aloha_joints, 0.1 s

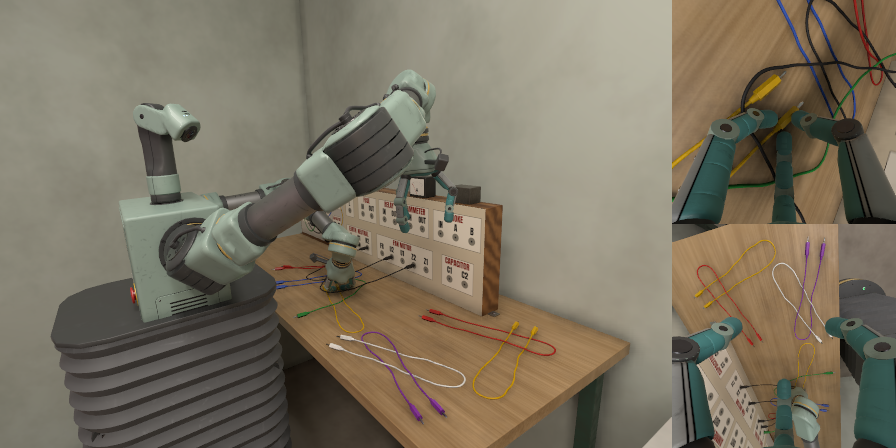R joints 138 51 -112 95 164 -131 -50, 448 -338 1151, 5 -5 -100, -74 67 -7, 95, tips 0 -56 146, 48 28 147, -47 28 147. L joints 95 6 -117 94 -145 124 114, 511 115 838, 22 59 -78, 28 73 63, 18, tips 0 18 147, 15 -8 147, -14 -8 146. Torso joints 301. Base. Camera -70 -883 1330, 49 84 -24, 85 -52 -6
[1.662, 0.096, -2.033, 1.633, -2.526, 2.157, 1.996, 0.13, 0.000, 0.018, 0.147, 0.015, -0.008, 0.147, -0.014, -0.008, 0.146, 2.415, 0.890, -1.957, 1.654, 2.862, -2.283, -0.867, 0.67, 0.000, -0.056, 0.146, 0.048, 0.028, 0.147, -0.047, 0.028, 0.147, 0.301, 0.000, 0.000, 0.000]

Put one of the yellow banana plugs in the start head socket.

[1.640, 0.094, -2.040, 1.620, -2.537, 2.144, 2.003, 0.13, 0.000, 0.018, 0.147, 0.016, -0.009, 0.147, -0.014, -0.008, 0.147, 2.413, 0.887, -1.957, 1.651, 2.861, -2.282, -0.868, 0.67, 0.000, -0.056, 0.147, 0.048, 0.028, 0.147, -0.048, 0.028, 0.147, 0.301, 0.000, 0.000, 0.000]
